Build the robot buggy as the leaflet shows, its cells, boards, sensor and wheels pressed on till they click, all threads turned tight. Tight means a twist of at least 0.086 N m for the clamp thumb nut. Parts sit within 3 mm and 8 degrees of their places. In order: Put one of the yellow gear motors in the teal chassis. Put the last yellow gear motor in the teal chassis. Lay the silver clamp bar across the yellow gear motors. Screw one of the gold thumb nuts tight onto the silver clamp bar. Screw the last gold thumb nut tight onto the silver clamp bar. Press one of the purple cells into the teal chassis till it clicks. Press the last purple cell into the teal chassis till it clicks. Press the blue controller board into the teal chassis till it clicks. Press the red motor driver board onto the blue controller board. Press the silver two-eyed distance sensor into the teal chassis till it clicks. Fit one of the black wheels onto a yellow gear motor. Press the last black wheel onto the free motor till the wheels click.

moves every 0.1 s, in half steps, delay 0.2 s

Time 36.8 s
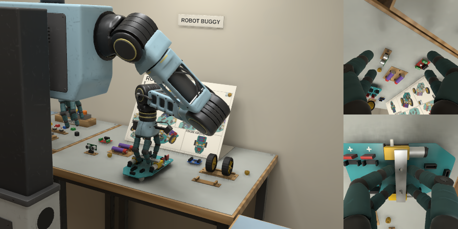C515 R484623562500600500456500410020t519482630i519518631m481518631r481482631e528566499 L413607610524597501494500600081t519548631i519450631m481450631r481550631e330526592

R501458498500498500500 L568528469t500487486i500515484m500515484r500485484
R504442499499496502500 L569530467t500491490i500512487m500512487r500488487
R517420499501492504500 L569530467t500492494i500509491m500509491r500491491
R539406497504488508500 L569528467t500491497i500508495m500508495r500492495
R568412496505486510500 L568528469t500494499i500509497m500509497r500491497
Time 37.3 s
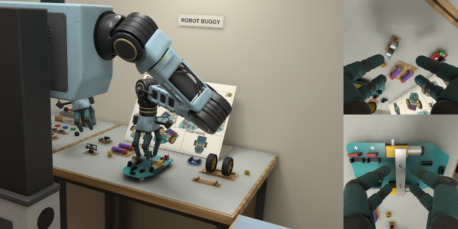C515 R485618562500600500457500410029t519477630i519523631m481523631r481477631e529565500 L426613604524597501494500600043t519528613i519469616m481469616r481531616e343531599

R593430497505482512500 L569528467t500495500i500505499m500505499r500495499
R614458497504480514500 L569530467i500505499m500505499r500495499
R624478498504478514500 L568530469t500495497i500506496m500506496r500494496e577528509
R628490498504478516500 L563530471t500499500i500503500m500503500r500497500
R628496498506480514500 L556530473t500496498i500506497m500506497r500494497
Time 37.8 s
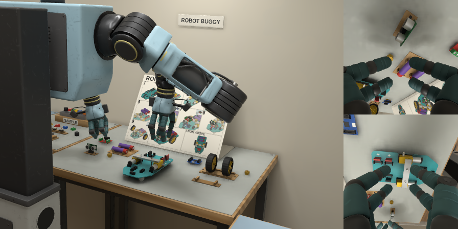C515 R496602562494600502465500406029t519477630i519523631m481523631r481477631e538554493 L440619598524597501494500600022t519518609i519480609m481480609r481520609e358538603

R628498498504480514500 L544530480t500501502i500499502m500499502r500501502
R626500497505482512500 L530526484
R620500497503482511500 L516518490
R609504498503486509500 Lt500501500r500501501
R589510498502488507500
